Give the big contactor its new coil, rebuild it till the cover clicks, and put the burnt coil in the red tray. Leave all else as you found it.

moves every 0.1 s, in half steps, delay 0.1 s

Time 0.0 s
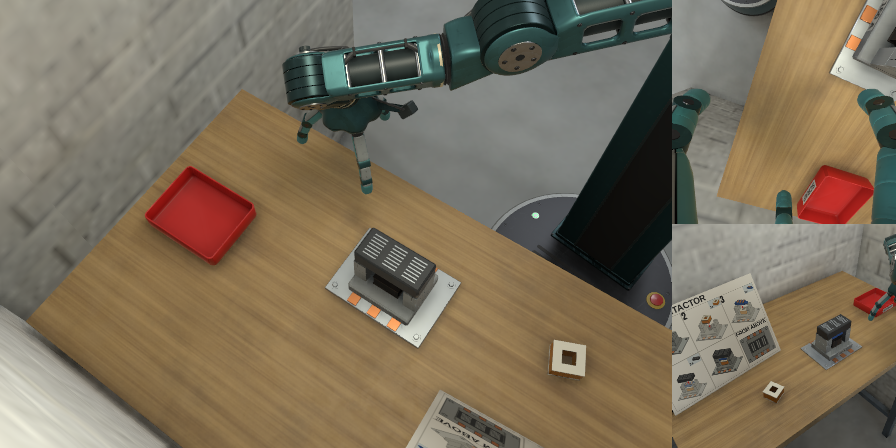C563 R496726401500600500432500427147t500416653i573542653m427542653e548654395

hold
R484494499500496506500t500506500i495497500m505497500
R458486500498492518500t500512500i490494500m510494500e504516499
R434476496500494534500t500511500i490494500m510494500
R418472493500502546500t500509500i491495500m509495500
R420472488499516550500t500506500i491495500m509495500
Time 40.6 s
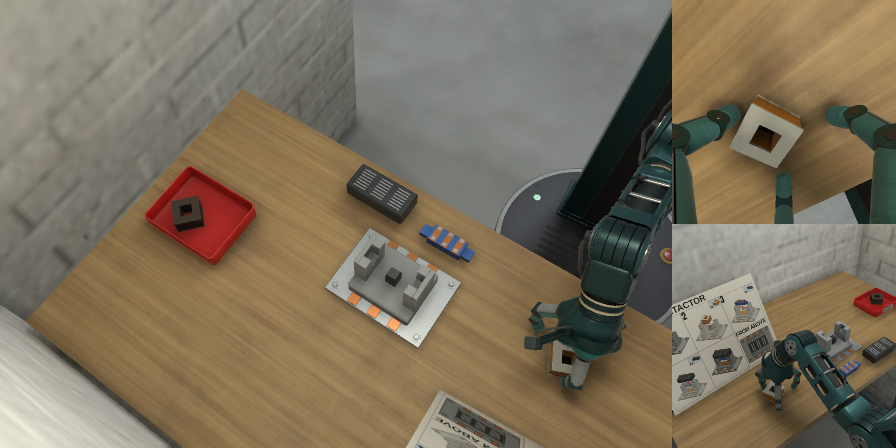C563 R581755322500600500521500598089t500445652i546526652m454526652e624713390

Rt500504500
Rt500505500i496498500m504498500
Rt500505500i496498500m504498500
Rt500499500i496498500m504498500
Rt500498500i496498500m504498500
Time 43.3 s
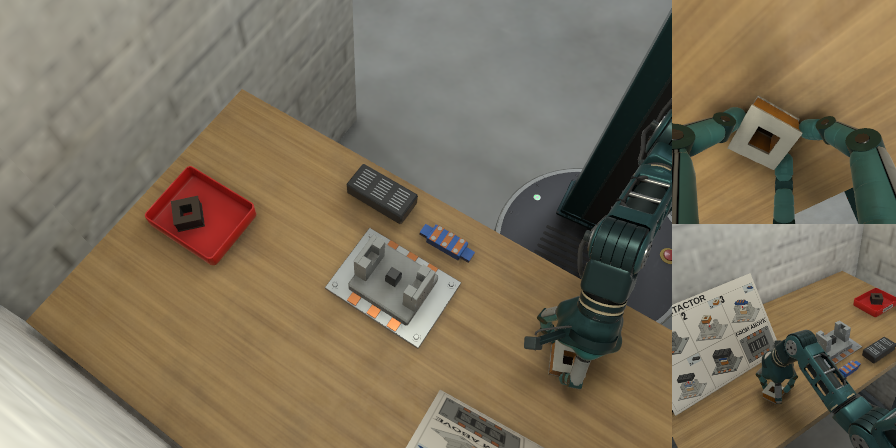C563 R581755322500600500521500598049t500451652i522513652m480512651e624713390

R497476501i491493496
R488452505i491493496m506496498
R460440519499506502500i491493496m506496498
R430444535499512502500i491492496m505496498
R410454547500514500500i492492496m505496498
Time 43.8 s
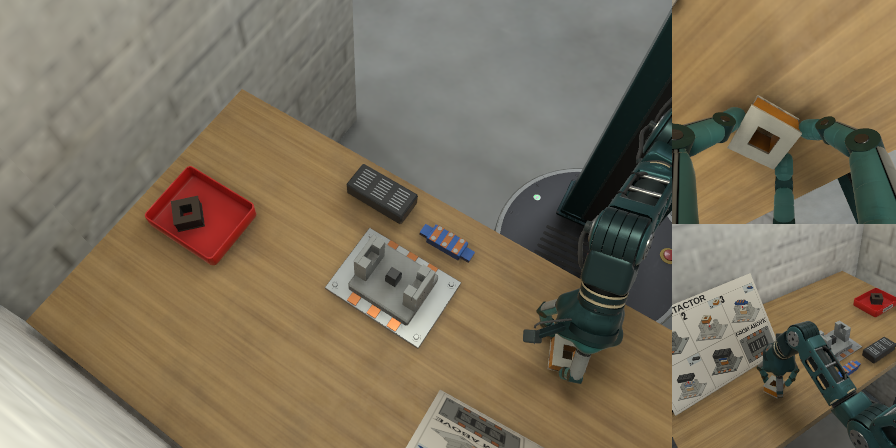C563 R577748324499600500522500598049t500450652i522513652m480512651e622711389

R403462549500516500500i492492496m505495498
R402468551499516502500i492491496m505495497
R405468550499516502500i492491496m505495497
R405466550501516503500i492491496m505495497
R405466550501516503500i493491496m504495498
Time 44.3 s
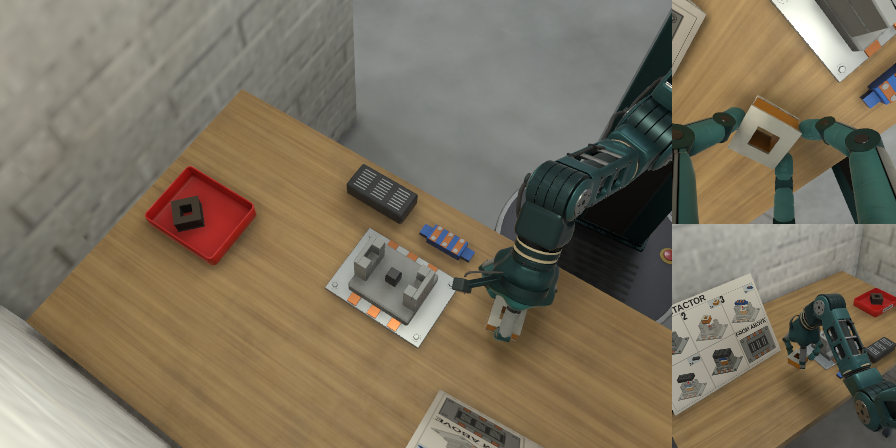C563 R553738336498600500535501594048t500450652i522513652m480512651e608706391

R402466551499516502500i493490496m504495498
R402466551499514502500i493490496m504495498
R402466551499514502500i493490496m504495498
R407474549499516504500i493490496m504495498
R420502542499514504500i493490496m503495498
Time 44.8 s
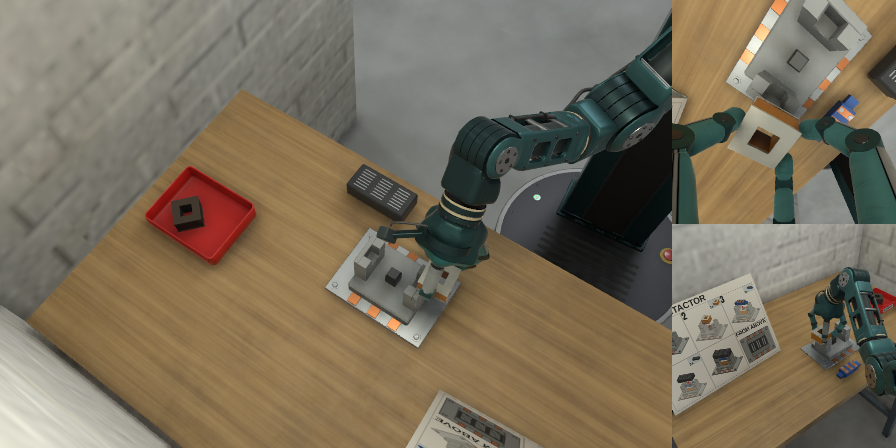C563 R528730349498600500548501588048t500450652i522513652m480512651e593695393

R439536533501510503500i493490496m503495498
R467554519i493489496m503495498
R490554505499502502500i493489496m503495499
R501534498i493489496m502495499
Ri493489496m502495499
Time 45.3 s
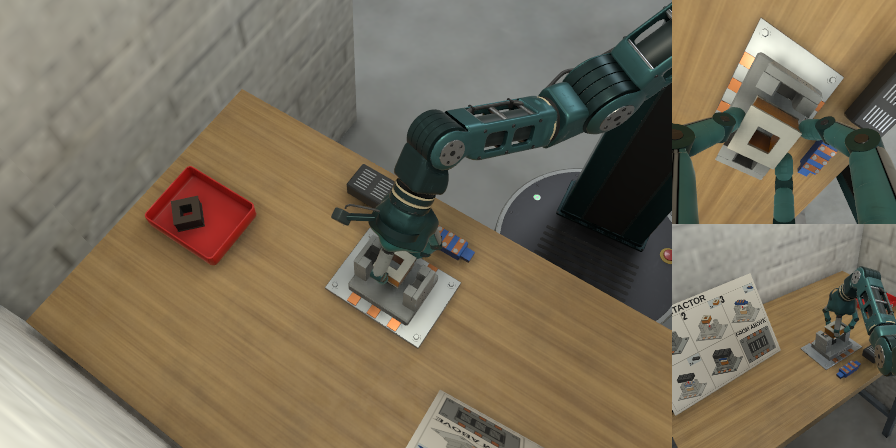C563 R514738357497600501554501584049t500450652i522513652m480512651e586690396

Ri494489496m503495498
Ri494489496m502495498
R500500500i493489496m502495498
R498502499497500495500i493490496m502495498
R498504499497500491500i493490496m502495499
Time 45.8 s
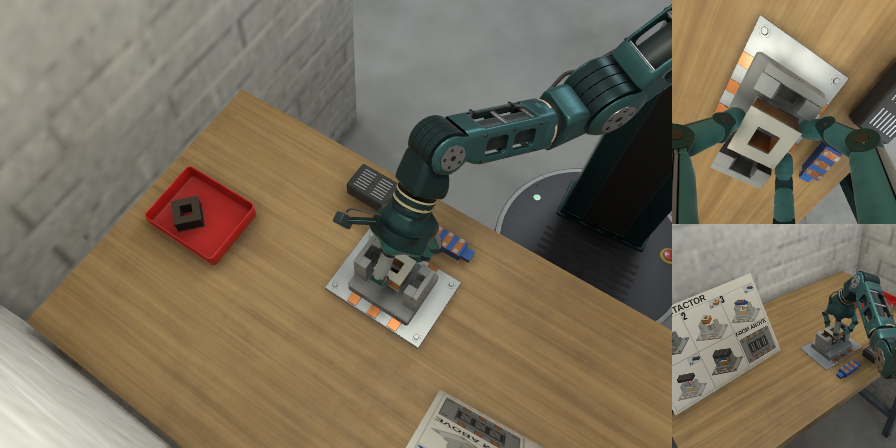C563 R514740357496600501555502584049t500450652i522512652m479512651e587691396

R498508499496500492500i493490496m502495499
R500514500i493490496m502495499
R500524500i493490496m502494498
R500528500i493490496m502494498
R500528500i493490496m501494498
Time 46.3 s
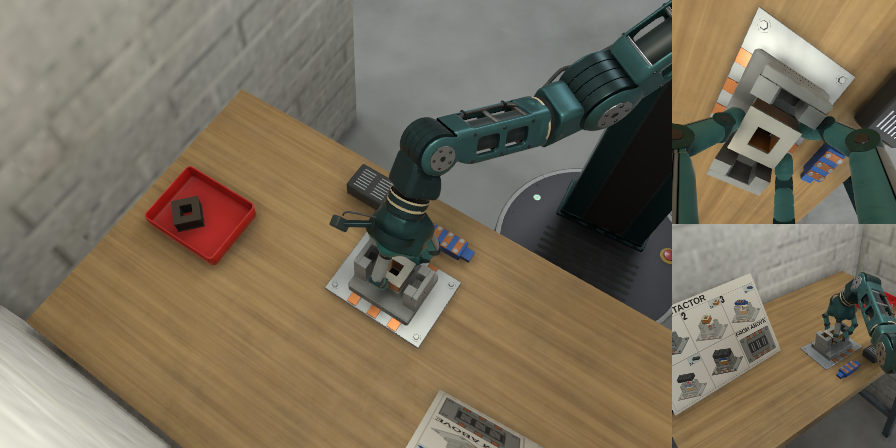C563 R514743356501600499555501584049t500450652i522512652m479512651e585689396

R500524500i493490496m501494499
R500514500i493490496m501494499
Ri493490496m501494499
Ri494490496m501494499
Ri494490496m501494499
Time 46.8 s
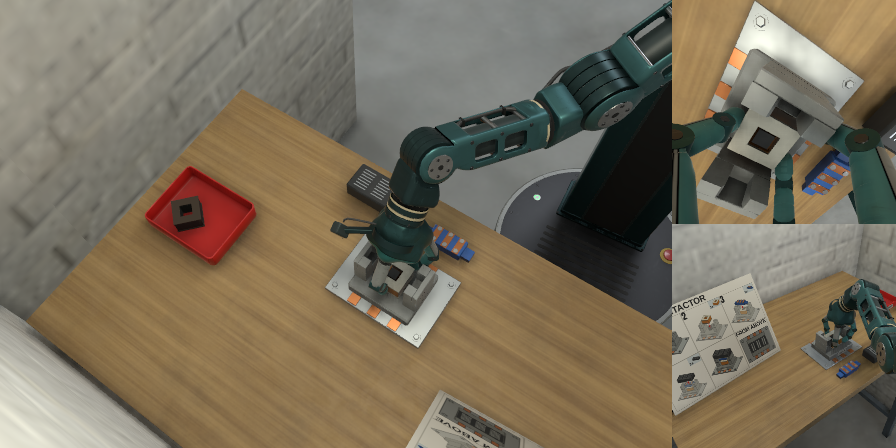C563 R514748356501600498555501584049t500450652i522512651m479512651e585689396

Rt500509499i495493497m501496499
Rt500503500i498497500m500498500
Rt500499500i501500500m499500500
R499500497t500499500i501501500m499501500
R499500497t500499500i502501500m498501500
R499498497t500498500i502501500m497502500
R500492500t500495500i507504500m492504500
R500472500t500489500i520511500m483510501
R497448501t500485500i531518499m476514501
